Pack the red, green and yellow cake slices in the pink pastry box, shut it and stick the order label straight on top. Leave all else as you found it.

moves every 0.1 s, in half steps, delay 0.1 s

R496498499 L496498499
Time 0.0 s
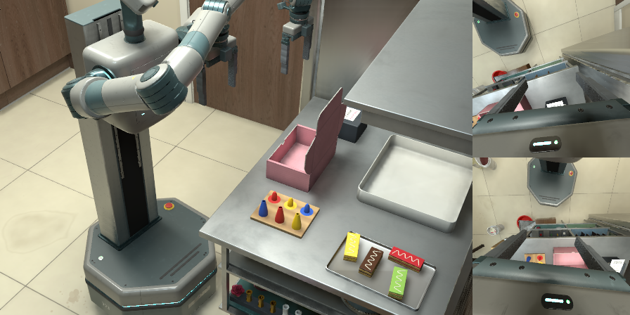C539 R490735619500600500564500577128e457683542 L560756702500600500564500577128e527694781

R497498494498500498500
R498496484499500496500
R503494462495500489500
R506490438490500483500
R508486408485500474500
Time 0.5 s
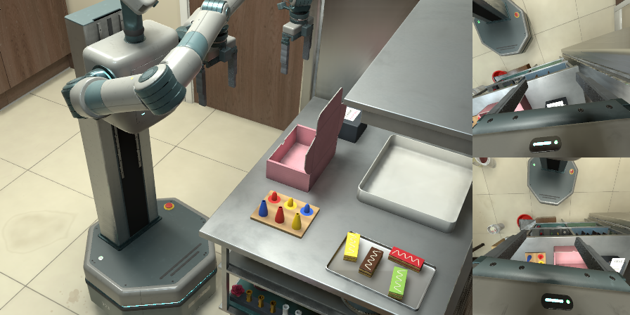C539 R491734617502600499564500577128e456682541 L560756702500600500564500577128e527693781

R511482378480500467500e415492437
R514478359478500463500e386478429
R515474347477500459500e374482430
R512474354477500461500
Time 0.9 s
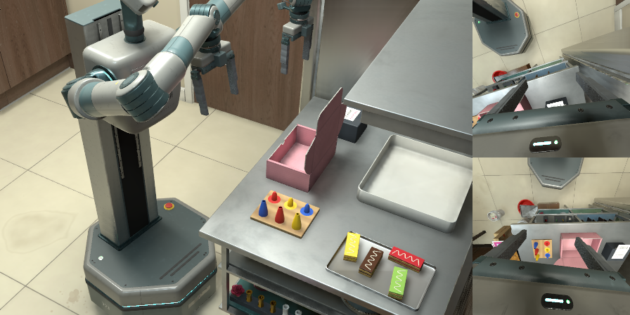C539 R493732600517598490563496577128e444681531 L560757702500600500564500577128e527694781

R510476372478500465500
R508482402483500474500
R507486430488500482500
R503492458491502489500
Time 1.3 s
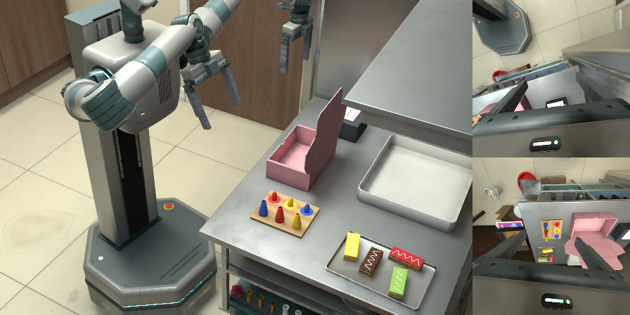C539 R495729577537590479562492578128e425683520 L560756702500600500564500577128e527694781

L498498502
R497496492
hold
hold
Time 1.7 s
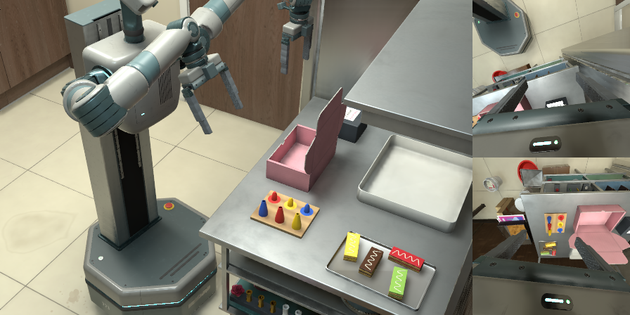C539 R496728574540588476562492578128e424683519 L560756702500600500564500577128e527694781

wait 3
R494498499
hold
R494498499
hold
hold
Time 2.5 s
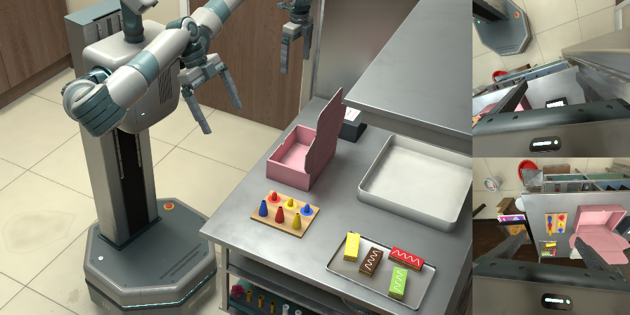C539 R496728573540588476562493578128e423683519 L560756702500600500564500577128e527694781

B500500501
B501497506
B503493516
B504489529
B506485540
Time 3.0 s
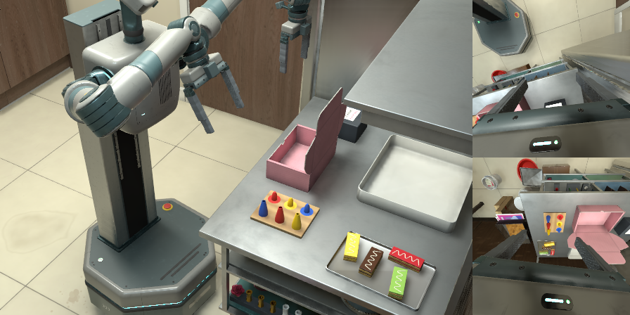C539 R498728574541588477560493580128e426683518 L558756705500600500561500579128e524694782

B508481549
B510477557
B511475565
B512473571
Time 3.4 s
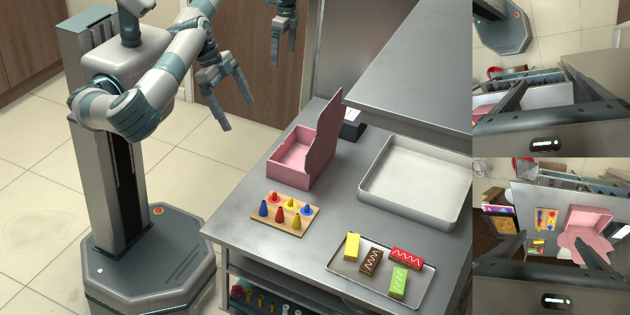C539 R509728579544588484547493588128e444683513 L548756718500600500548500588128e505694788

B513471576
B513470579
B513469580
B513470579
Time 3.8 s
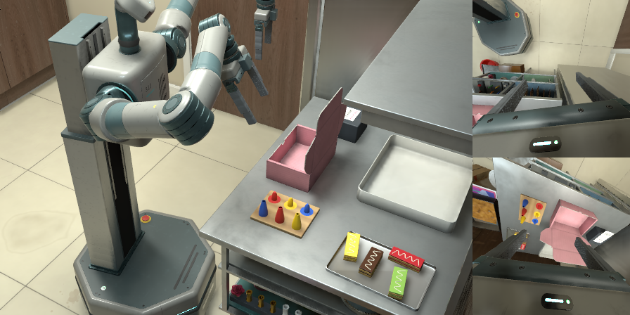C539 R524728592547588496523493597128e482683512 L527756736500600500524500597128e464694792

B513471577
B513472573
B512474568
B510477561
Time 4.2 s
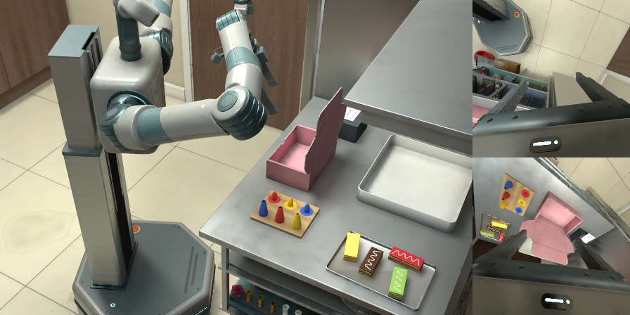C539 R534728603547588505504493600128e505683516 L508756745500600500505500600128e439694789

B508480552
B507483542
B505487532
B503492522
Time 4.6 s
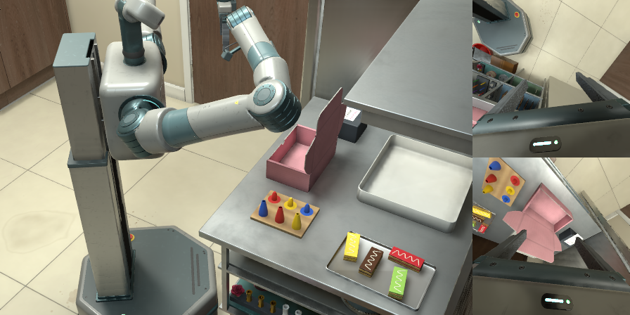C539 R539728613545588512489493599128e525683523 L494756749500600500490500600128e417694782

B501496510
R496498499
hold
hold
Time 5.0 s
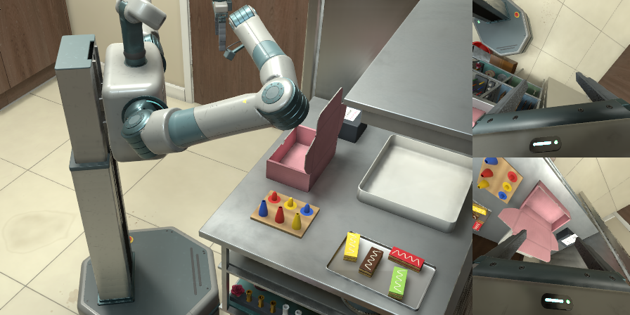C539 R540728615545588513486493599128e530683525 L491756750500600500488500599128e411694780

hold
R498504486500502500460
R494510471500504502460
R489524442501508504460
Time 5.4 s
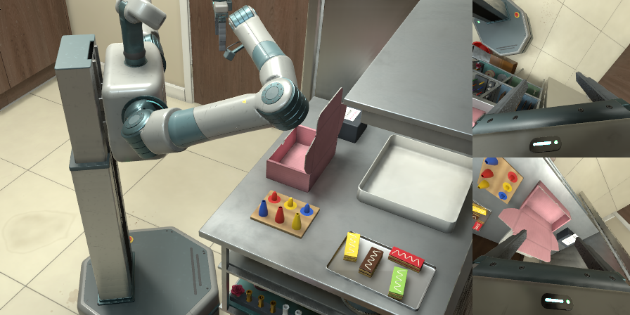C539 R540728614545588513487493599113e530683525 L491756750500600500488500599128e411694780

R487536414501510506460
R483550381501514508460
R481558361501518510473e454560373
R477564348500520512500e439568361
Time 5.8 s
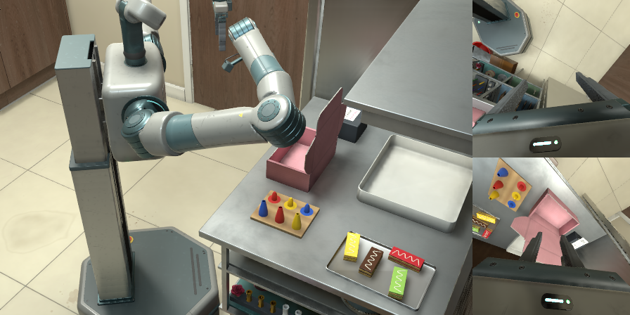C539 R538734601543590511493492599046e527688514 L491756750500600500488500599128e411694780

R477568344500520512500e423572357
R482570342500520512500
R492574344498520514500
R513578352498522514500
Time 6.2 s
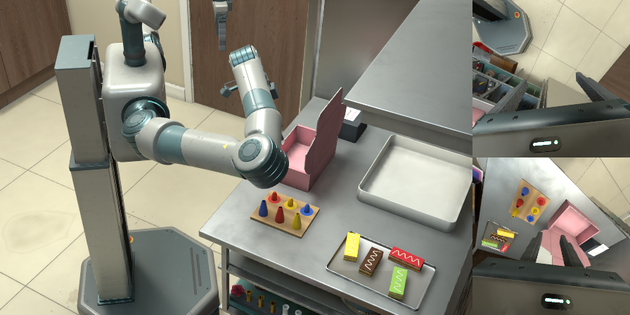C539 R536745576538592507504491599046e516699492 L491756750500600500488500599128e411694780

R537582364498522514500
R567586382500522514500
R592586397500522512500e451562456
R611584407498522512500
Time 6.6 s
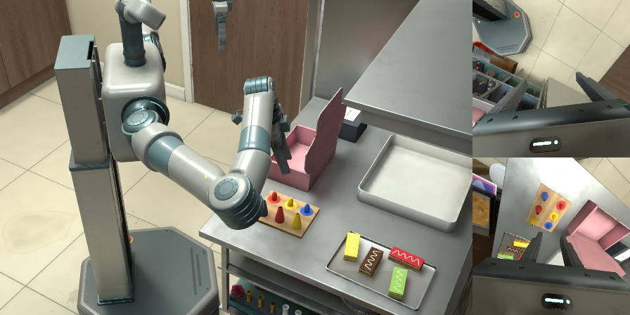C539 R542758556531595503516491598046e502714475 L491756750500600500488500599128e411694780

R620578412499522510500
R628566413499522510500
R632554412499522510500
R636538412498524512500
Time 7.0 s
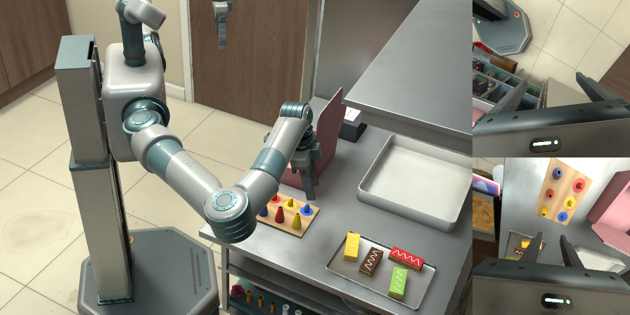C539 R561770542524597500528493596046e499721472 L491756750500600500488500599128e411694780

R640524413500524512500
R642514413501524510500
R644508415501524510500e570496555
R644506415499524510500e576490566
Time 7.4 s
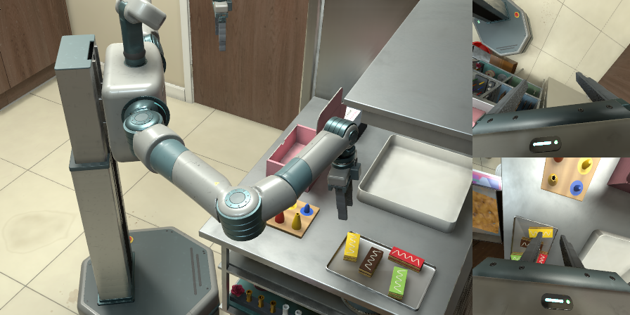C539 R586775526515599498542495590046e508724478 L491756750500600500488500599128e411694780

R642504417499524510500
R633504422499522510500
R622502429499518508500
R609506437497514506500
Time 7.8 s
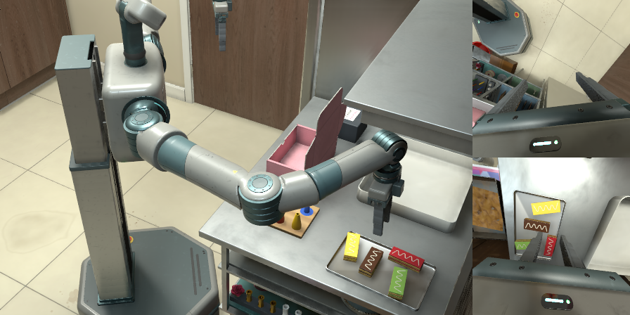C539 R607777513507600497553498585046e521722490 L491756750500600500488500599128e411694780

R598514446498510502500
R587522453
R565528468
R538534483
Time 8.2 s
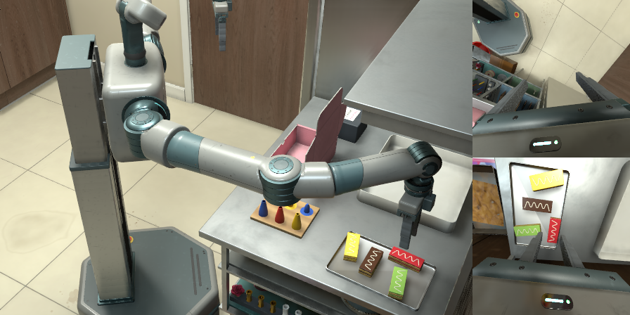C539 R620779505505600497557500582046e530722502 L491756750500600500488500599128e411694780

R519528494
hold
hold
hold
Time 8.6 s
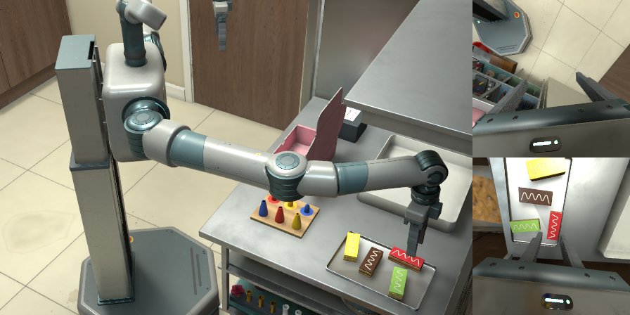C539 R623784503506600496557500582046e534724508 L491756750500600500488500599128e411694780

hold
R498498502
hold
R496502503
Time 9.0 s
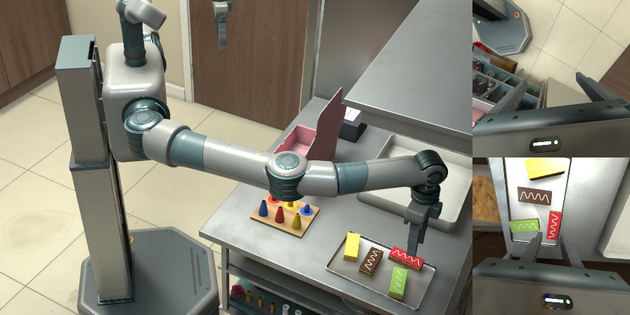C539 R624784504506600496557500582046e534724508 L491756750500600500488500599128e411694780

R491510509
R488528515
R485548520
R488560517
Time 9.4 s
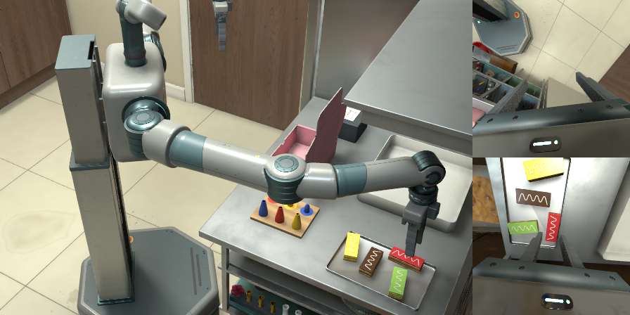C539 R623786505507600496557500582046e533725507 L491756750500600500488500599128e411694780

R491564511500500500497
R495556505500500500496
R496544501
R498526502500500500497
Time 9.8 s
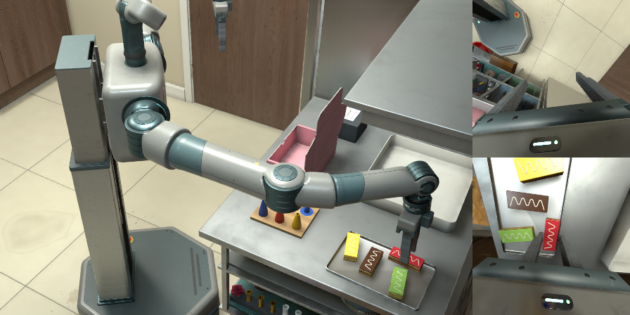C539 R622796507506600495557500582042e532730504 L491756750500600500488500599128e411694780

R496514499
R498504500500500500497
hold
R498498500500500498497
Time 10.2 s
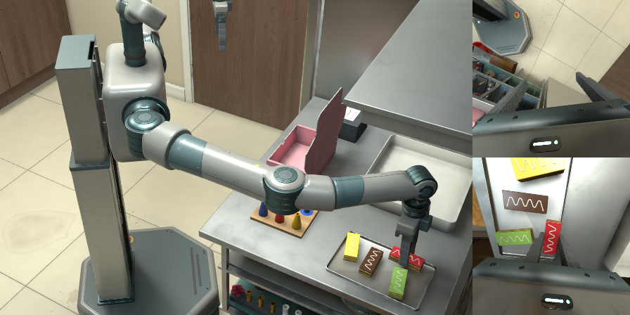C539 R622799507506600495557500582036e532732504 L491756750500600500488500599128e411694780

hold
hold
hold
R498488500
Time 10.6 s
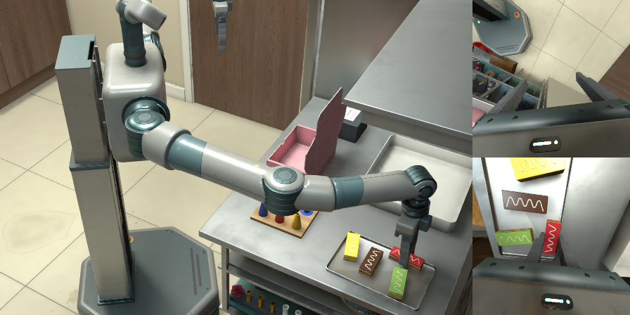C539 R622799507507600495557500582034e532732504 L491756750500600500488500599128e411694780

R498472500
R498444500
R496418499
R496402499
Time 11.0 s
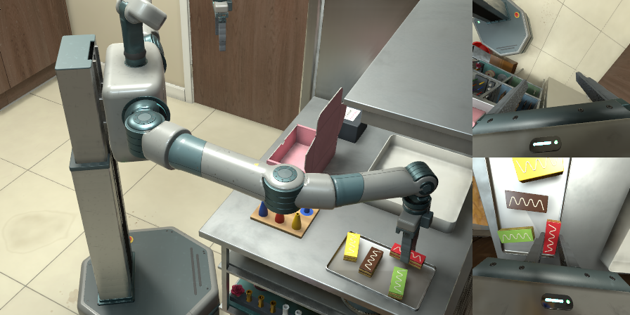C539 R622794507507600495557500582034e532730504 L491756750500600500488500599128e411694780

R498398500
R498414500
R498436500
R498462500
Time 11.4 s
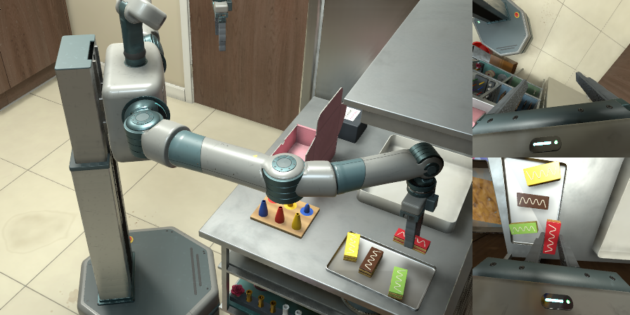C539 R622780507507600496557500582034e532723505 L491756750500600500488500599128e411694780

hold
hold
R496496499
hold
hold
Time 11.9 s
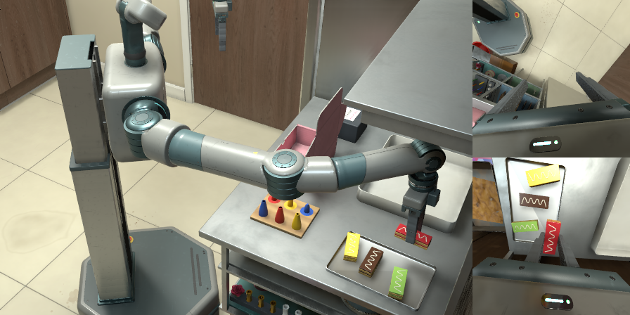C539 R622777507507600495557500582034e532721506 L491756750500600500488500599128e411694780

B499501500
B493505500
B482514500
R494492501500500500500 B469523500
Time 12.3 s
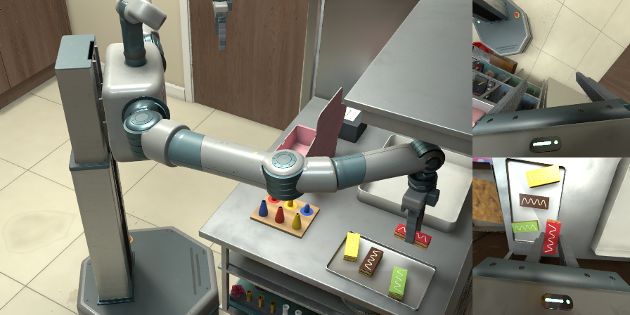C539 R621777507507600496557500582034e531721506 L490756750500600500488500599128e410694781

B460530500
B456533501
R496496503 B458532501
B464527500
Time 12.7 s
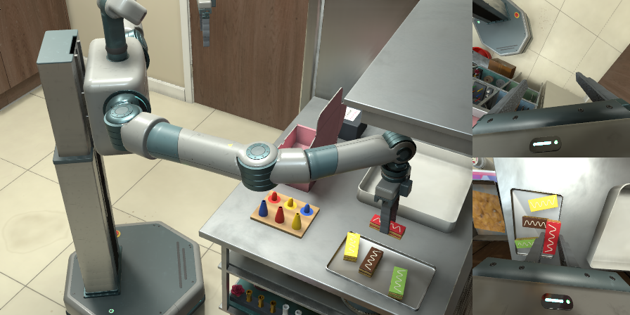C539 R601775519507600496557500582034e510720519 L469756762500600500488500599128e388694793

B475519500
B489509500
hold
hold
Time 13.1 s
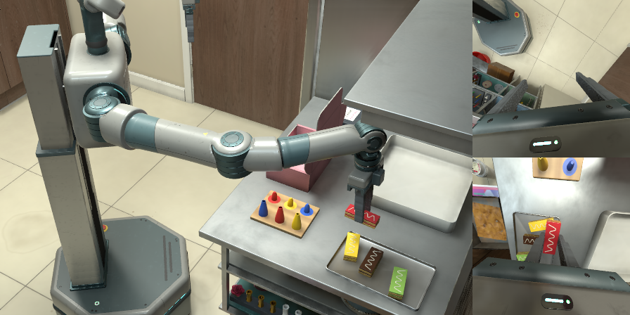C539 R591776525507600495557500582034e503721524 L460756768500600500488501599128e382693797

hold
hold
hold
hold
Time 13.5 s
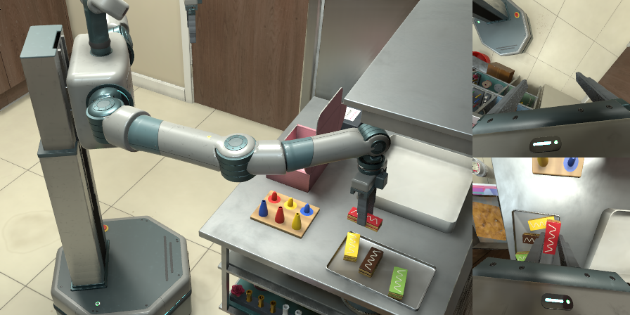C539 R592776524507600495557500582034e503720523 L461756767500600500488500599128e381694797

hold
hold
hold
hold
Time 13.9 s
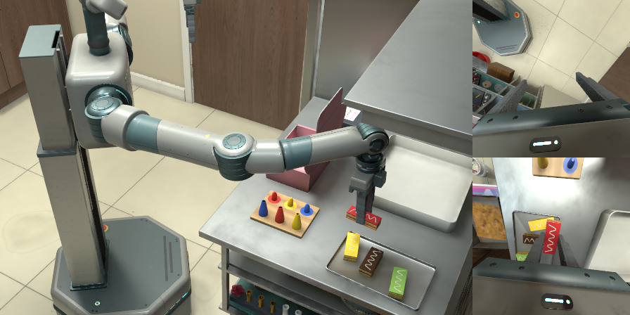C539 R592776525507600495557500582034e503721524 L461756767500600500488500599128e381694797

hold
R487498506
R474498515
R446498529502498502500
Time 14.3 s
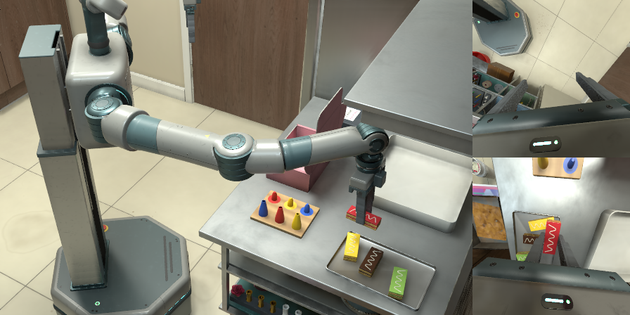C539 R592776525507600495557500582034e503721523 L461756767500600500488500599128e381694797

R420498542
R392498557503496504500
R372498568503496504500
R359498577503494504500
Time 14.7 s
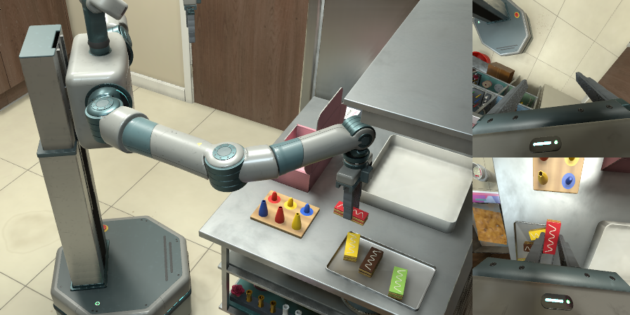C539 R582776530506600496556500583034e496722513 L461756767500600500488500599128e381694797

R355498580503494506500
R352498582505496507500
R352500582505496507500
R356500587505496507500
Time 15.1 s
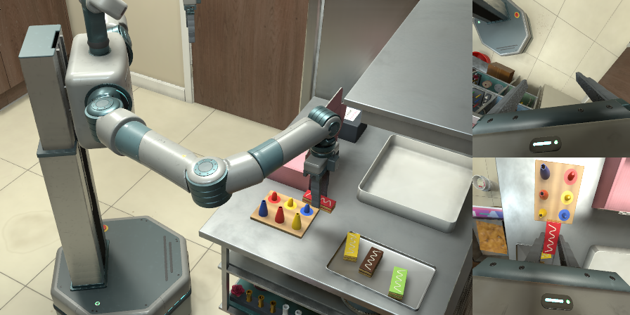C539 R560776543504600497554500584034e486724501 L461756767500600500488500599128e381694797

R365500594505494507500e478498481
R399500614e513496512
R439502631503496506500e547492544
R492506644e579494577
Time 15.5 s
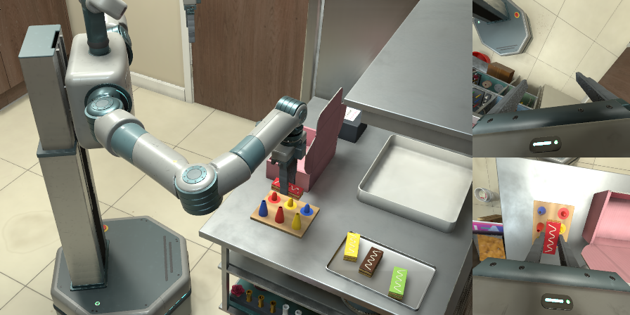C539 R540776557502600499552500586034e481724497 L461756767500600500488500599128e381694797

R534506645e596490603
R560506645
R573506642
R577504641
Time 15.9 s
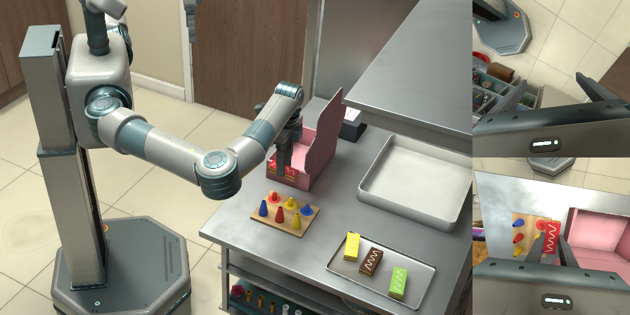C539 R542778580500600499551501586034e494722511 L461757767500600500488500599128e381694797

R579504639
R579506639
R579506637
R574506628
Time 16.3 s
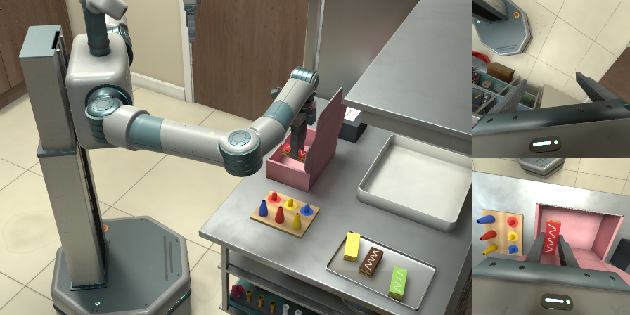C539 R554778602499600500551501586034e508722532 L461756767500600500488500599128e381694797

R566504613
R549504587
R535502559
R520500531
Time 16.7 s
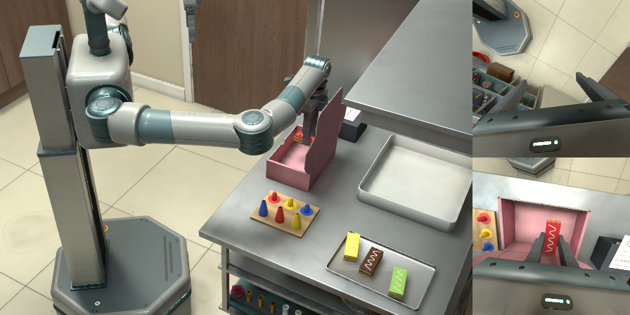C539 R565780621499600499551501586034e515722553 L461757767500600500488500599128e381694797

hold
hold
hold
hold
